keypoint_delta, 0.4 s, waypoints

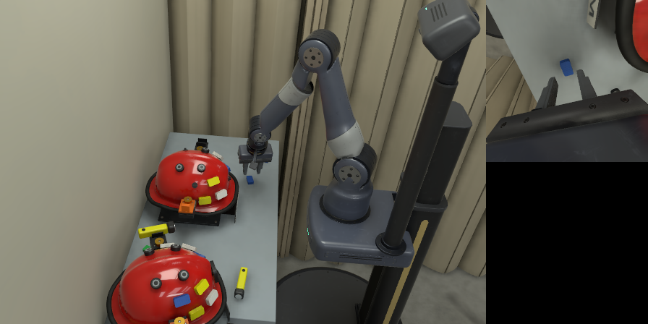R 82 1065 1334, -6 97 25, -98 -1 -18, 38. Base. Camera 1125, 3 61 79, 100 -5 0

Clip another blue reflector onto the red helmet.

R496539512502500498501500498 B500500500
